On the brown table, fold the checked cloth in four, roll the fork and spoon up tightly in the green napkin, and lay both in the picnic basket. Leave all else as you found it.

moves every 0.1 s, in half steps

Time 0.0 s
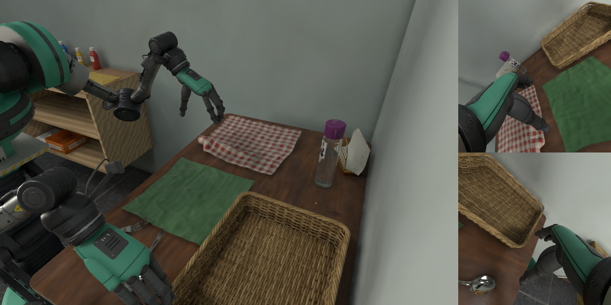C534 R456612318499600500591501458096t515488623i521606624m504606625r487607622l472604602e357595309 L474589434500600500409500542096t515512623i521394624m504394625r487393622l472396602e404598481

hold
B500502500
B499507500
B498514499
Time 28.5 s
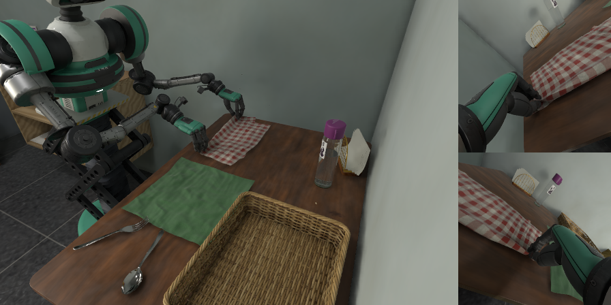C534 R469640474528595485583469455000t515543624i523551626m508552627r488547622l472549609e388602420 L504640537527595485417531546000t515462624i522449626m503450625r487453622l472451609e392611578

hold
hold
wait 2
Rt504531483i496480490m496489493r500502500l500501500 Lt504467484i497520491m502507496r500499500l500498501
Rt502514493i498496498m496498496r500508500l499506501 Lt502483493i499507496m501499498r500492500l499494501
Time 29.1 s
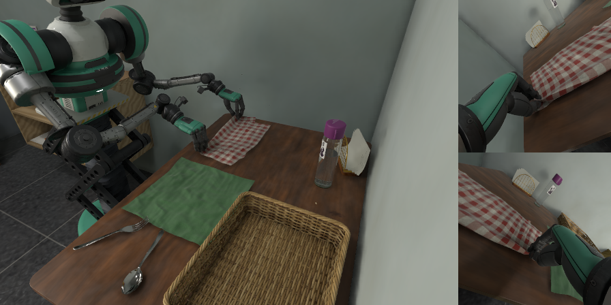C534 R469640474528595485583469455000t514543624i522552626m504552626r488548622l472550609e388602420 L504640537527595485417531546000t515462624i522449626m504449625r487452622l472450609e392611578

Rt501494499i499506499m498509499r499517502l500510500 Lt500501499i499492500m501490500r500488500l499489501
Rt501488501i499509499m501510500r500511500l500511500 Lt500507500i499490499m500489500l500488500
Rt502486502i499510499m501510500r500507499 Lt500511501i499489499m500490501r500492500
Ri499507500m500504500l501506500 Lt500508501i500494500m500495501l501494499
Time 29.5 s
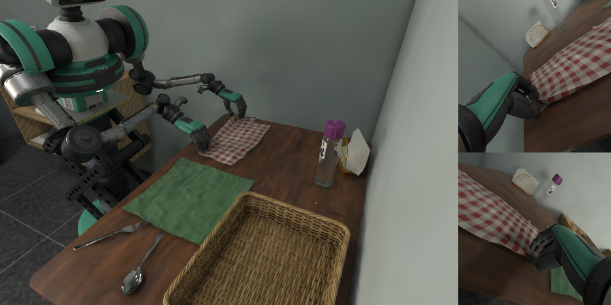C534 R469640474528595485583469455016t515532624i521562625m504563625r487562622l472562609e388602420 L504640537527595485417531546016t515468624i521437625m504437625r487439622l472437610e392611578

Rt500497500i500502500 Lt500502500i500498500m500499500
Rt500501500m500499500 Li500501500m500501500
R495498503503500505500m500499500 L495498503504500503500i500501500
R486494507505500511500 L486494507506500508500
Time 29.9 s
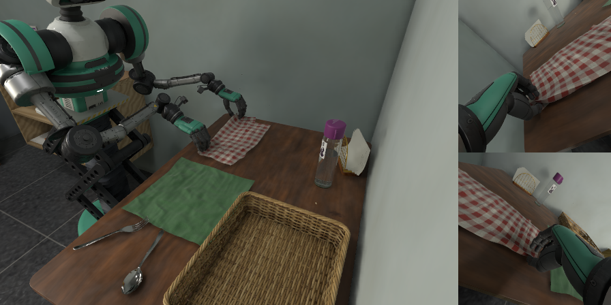C534 R469640474525596486584471454016t515531625i521563625m504562625r487563622l473565609e388602420 L503640538526596486416529546016t515469624i521437625m504437625r487438622l473435609e392611579

R478486514509500518500 L477486512508500516500
R472478515512500523500 L472478515512500523500
R480460513514500527500 L479460511515500526500
R492440506514498527500 L492438502515502526500
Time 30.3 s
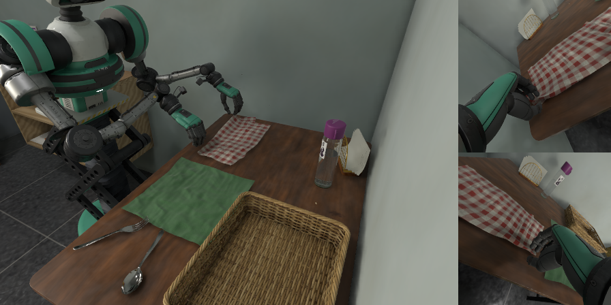C534 R463634477509599495587489453016t515532625i521563625m504562625r487563622l473565609e389602421 L498634540510599495413511548016t515469624i521437625m504438625r487438622l473435609e395609582

R507436510511486521500e529476499 L505434484513514520500
R519452519506466515500 L514450461510534515500
R526472529502452508500 L516472447506550508500
R527488535502444504500 L517488442502556504500
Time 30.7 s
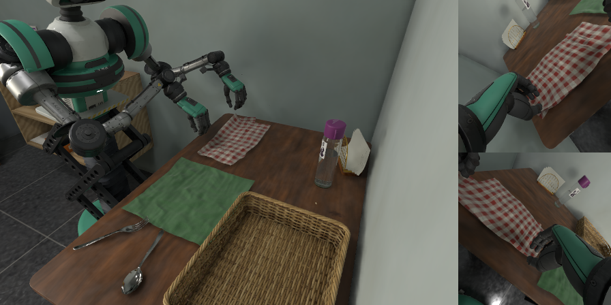C534 R467625482500600499597500476016t515532625i521563625m504562625r487563622l473565609e394598421 L500625533501600501428500569016t515469624i521437625m504438625r487438622l473435609e412604587

R528496537500442500500 L515496438500558500500
R528500537500442500500 L515498438500558500500e565486482
R528500537502444499500 L515500438498558501500
R527500535502444499500 L517500437498558501500
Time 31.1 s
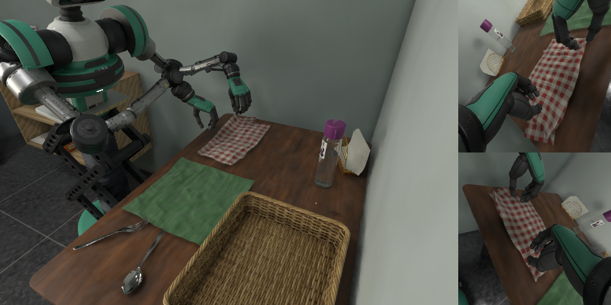C534 R473625490499600500599501517016t515532625i521563625m504562625r487563622l473565609e397594420 L503625520500600501462499593016t515469624i521437625m504438625r487438622l473435609e426600584

R529500535501442497500 L517500437499558498500
R528500537502442499500 L515500438499558498500
R528500537502442499500 L515500438498556501500
R528500537502442499500 L515498438498556501500
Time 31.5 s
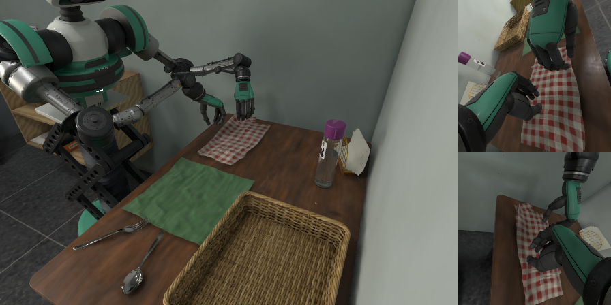C534 R479625498499600500583501556016t515532625i521563625m504562625r487563622l473565609e402589422 L507625507500600501503499600016t515469624i521437625m504438625r487438622l473435609e441597574

R528500537501442497500e535460520 L515498438500556500500
R526502538499444498500e541446524 L515500438500558500500
R524502533500450500500e539446527 L514498444500552500500
R521502528500458500500e532456531 L510498454499542498500
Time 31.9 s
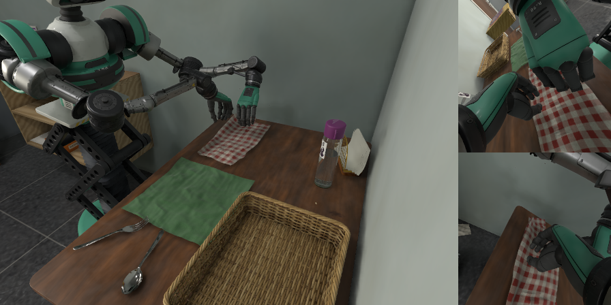C534 R484625505499600500556501583016t515532625i521563625m504562625r487563622l473565609e410580427 L510625495500600501541499591016t515469624i521437625m504438625r487438622l473435609e453592559

R514500518502472499500e519472524 L505498470499526498500
L503498487500512500500
R500498500
R499500498500500500500
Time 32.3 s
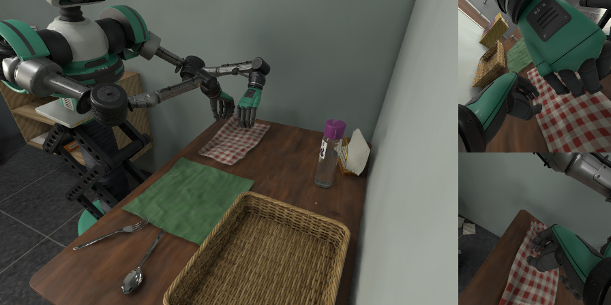C534 R485625506500600500548500587016t515532625i521563625m504562625r487563622l473565609e412576430 L511625492500600501549499587016t515469624i521437625m504438625r487438622l473435609e456589553

hold
L500500500
hold
R500500496500504500500t500496500i500503500m500503500r500504500l500503500 L501500502500496500500t500504500i500496500m500496500r500495500l500496500
R502500486500514500500t500491500i500508500m500509500r500509500l500509500e500490478 L505500509500486500500t500510500i500490500m500490500r500490500l500490500
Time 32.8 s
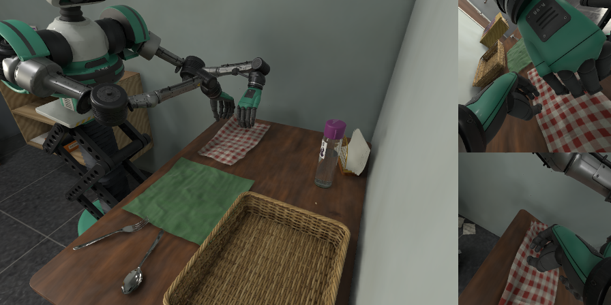C534 R485625506500600500549500587017t515531625i521563625m504563625r487564622l473566609e412576430 L511625492500600501548499588018t515470624i521437625m504437625r487436622l473434609e456589553

R503500471500528500500t500488500i500511500m500511500r500511500l500511500e500478462 L512500519500474500500t500511500i500489500m500489500r500490500l500489500
R507502456500540500500e495476451 L518502527500460500500r500493500l500493500
R508502446500550500500m500504500e491484451 L521502532499452498500
R507502443500554500500t500499500 L522504534499448498500
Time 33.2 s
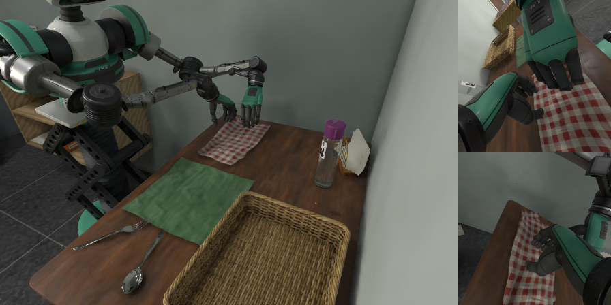C534 R487626498500600500570500571039t515519625i521574625m504574625r487574622l473576609e411572421 L514626497500600501524499597039t515480624i521426625m504426625r487426622l472423609e452592559

R507502443500554500500 L522502534498448501500
R509502444500554500500 L522500534498448501500
R509504444500554500500 L522502534500448500500
R509502444500554500500 L524502533502450499500
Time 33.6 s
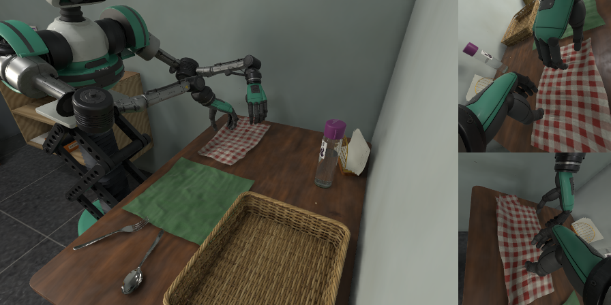C534 R488626486500600500592500539040t515519625i521574625m504574625r487575622l473576609e408573414 L519626504500600500486500599040t515480624i521426625m504426625r487426622l472423609e447595567

R509502444500554500500 L524502533500450500500
R507502444500554500500e494500492 L521502532499448498500
R509502444500554500500e497498495 L522504534500448500500e475514517
R509502444500554500500 L522502534500448500500
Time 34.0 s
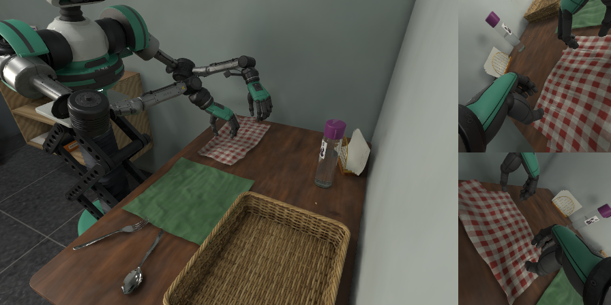C534 R490627474501600500600499501040t515519625i521574625m504574625r487575622l473576609e406573412 L524627511500600500451500587040t515480624i521426625m504426625r487426622l472423609e442596572

R508504442501554502500 L522504534500448500500
R508502442500554500500 L524502533500448500500
R508502446498552501500 L521502532500450500500
R507502456498544501500 L517502525500458500500
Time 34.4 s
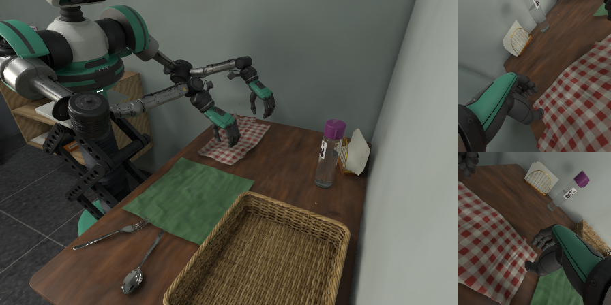C534 R492628462500600500593500463040t515519625i521574625m504574625r487575622l473576609e406575413 L528627518500600499422500563040t515480624i521426625m504426625r487426622l472423609e439598573

R505500466500532500500 L515500520502468499500
R502500481500518500500 L508500512502482499500
hold
R500500500
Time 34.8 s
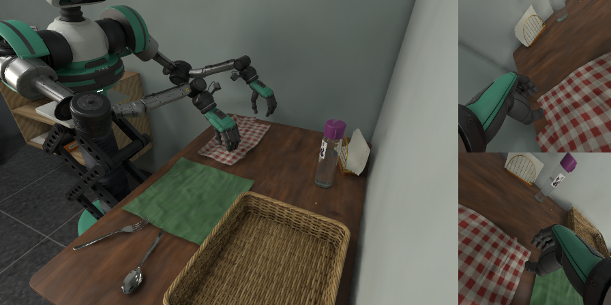C534 R493628457500600500586500449040t515519625i521574625m504574625r487575622l473576609e406576414 L530628521500600500414500551040t515480624i521426625m504426625r487426622l472423609e439599573

hold
R500506500 L500506500
R500530500e500504504 L500530500
R501554502 L501554502
R501560502 L501560502
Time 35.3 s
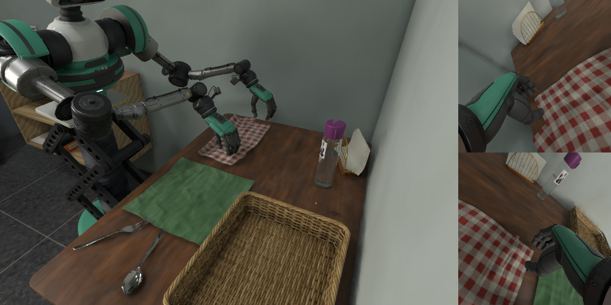C534 R493632457500600500586500449040t515519625i521574625m504574625r487575622l473576609e406577415 L530632521500600500414500551040t515480624i521426625m504426625r487426622l472423609e437600573

R498556501 L501554502
R499544498 L498544501
R500534500 L497534499
R500518500500498500500 L500518500500500500500
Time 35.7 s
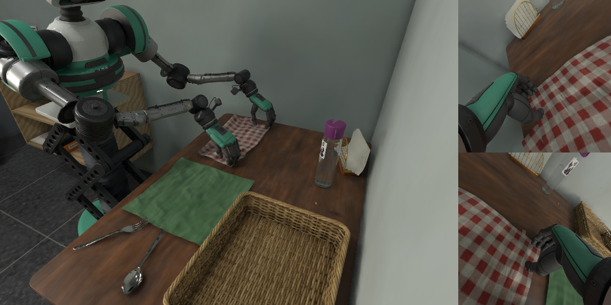C534 R493643457500600500586500449040t515519625i521574625m504574625r487575622l473576609e405581417 L530643521500600500414500551039t515480624i521426625m504426625r487426622l472423609e435602572

L500508500
L500508500
Rt500499500 Lt500501501
hold
R500510500501500502500
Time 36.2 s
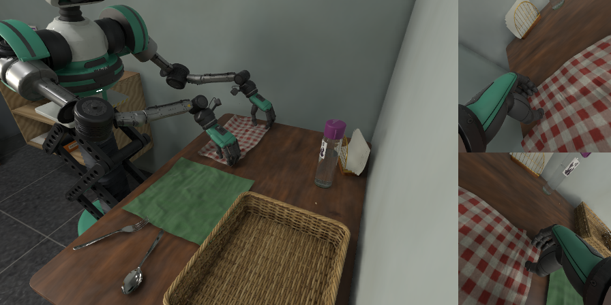C534 R493643458500600500586500450039t515520624i521574625m504574625r487575622l473576609e405581417 L530643521501600500414501551039t515480624i521426625m504426625r487426622l472423609e435602571

R500508500502500504500t500499500 L500510500
hold
Ri500500501 Li500500501
Rm500501501 Lm500499501
hold
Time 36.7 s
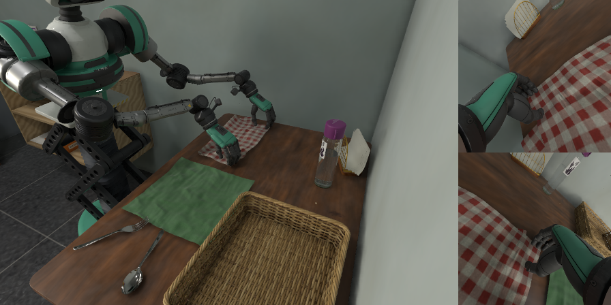C534 R493643458500600500586501450040t515519624i521574626m504574625r487575622l473576609e405581417 L530643521501600500414501551039t515480625i521426626m504426625r487426622l472423609e436602571

Lt501501500i500499500
R500510500
R500510500498500501500i500501500 L498512501500500500500
hold
Lt501502500i500499500
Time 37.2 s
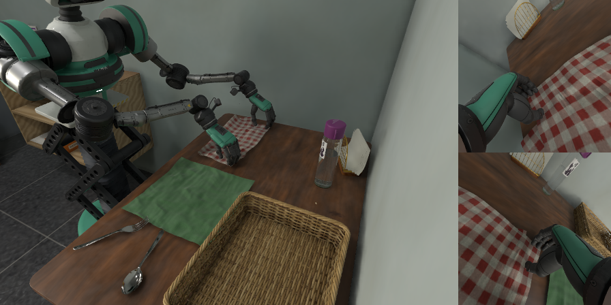C534 R493643458500600499586499450040t515519624i521574626m504574625r487575622l473576609e405581417 L530643521502600499414502551039t515480624i521426626m504426626r487426622l472423609e435602572

R499510498m499502501
hold
Rt500502500i500497500m500498500r500497500l500498500 Lt501499501i500503500m500503500r500503500l500503500
R499510498501502502500t500505500i500495500m500495500r500495500l500496500 Lt501496501i500505500m500505500r500505500l500505500
Ri500494500r500495500l500495500 Li500506500m500506500r500505500l500505500
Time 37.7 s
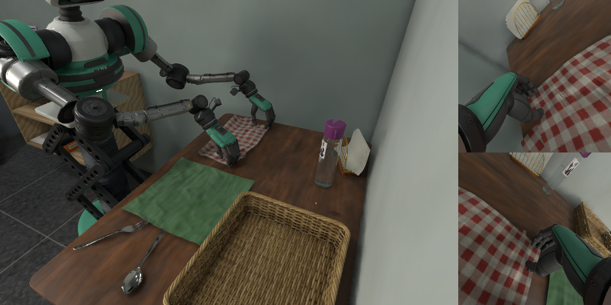C534 R493643457500600500586500449034t515522624i521571626m504571625r487571622l472573609e405581417 L530643521501600500414501551035t515479625i521430626m504429626r487429622l472427609e435602572

Ri500494500m500495500r500495500l500495500 Lt500495500i500506500m500506500r500505500l500505500
Rt500504500i500494500m500495500r500495500l500495500 Lt501494500i500506500m500506500r500505500l500505500
Ri500494500m500495500r500495500l500495500 Lt501494500i500506500m500506500r500505500l500505500
Rt500504500i500494500m500495500r500495500l500495500 Lt501494500i500506500m500506500r500505500l500505500
